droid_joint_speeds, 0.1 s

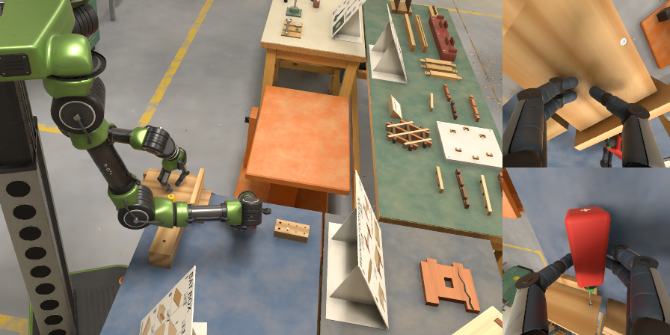R joints 7 12 76 62 -82 101, 556 -131 831, 0 39 -92, -36 -86 -36, 35, tips 0 -24 142, 12 29 147, -12 28 147. L joints -44 -13 118 -35 -87 -118, 355 37 874, -1 -1 -100, 93 36 -1, 16, tips 0 13 141, 12 -20 143, -12 -20 143. Torso joints 677. Base. Camera 104 -1306 2108, 29 72 -64, 95 -30 9

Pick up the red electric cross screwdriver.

[0.00, -0.01, 0.01, 0.00, -0.01, 0.00, 0.84, 0.000, 0.000, 0.000, 0.000, 0.000, 0.000, 0.000, 0.000, 0.000, 0.00, 0.00, 0.00, 0.00, 0.00, 0.00, 0.74, 0.000, 0.000, 0.000, 0.000, 0.000, 0.000, 0.000, 0.000, 0.000, 0.000, 0.000, 0.000, 0.00]
